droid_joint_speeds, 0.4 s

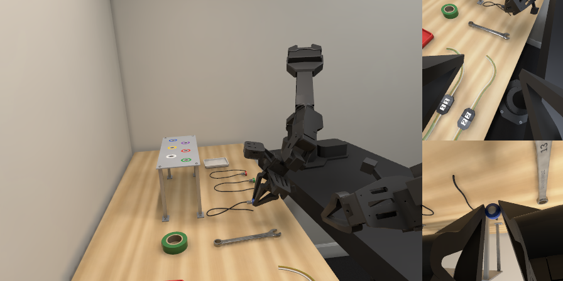R joints 62 22 104 -42 60 98, 357 -158 70, 52 -25 -82, 25 96 -14, 16. L joints 42 -7 126 59 28 93, 316 131 190, 22 -74 -64, -98 -18 -13, 66. Camera 589 467 443, -18 -94 -29, -98 21 -5

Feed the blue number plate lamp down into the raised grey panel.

[-0.04, -0.40, -0.02, 0.12, 0.23, -1.04, 0.82, 0.00, 0.00, 0.00, 0.00, 0.00, 0.00, 0.00]
